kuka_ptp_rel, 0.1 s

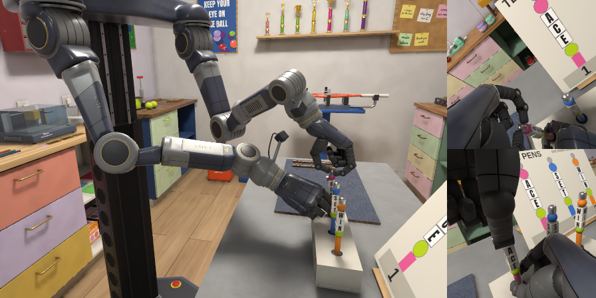R joints -18 32 -40 53 -38 -34 124, 597 154 77, 38 65 -66, 91 -40 14, 0, tips 15 35 124, 17 56 126, 7 44 64, -10 42 57, -22 42 52. L joints -4 33 -12 81 -17 -85 40, 595 161 157, 1 0 -100, -89 -45 -1, 0, tips 10 -36 107, 26 -55 109, 6 -45 79, -10 -41 70, -22 -39 63. Torso joints 667. Base. Camera 826 -493 412, -64 72 -28, 75 66 -2

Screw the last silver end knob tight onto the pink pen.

R: GRIP(0.0)
L: GRIP(2.4)
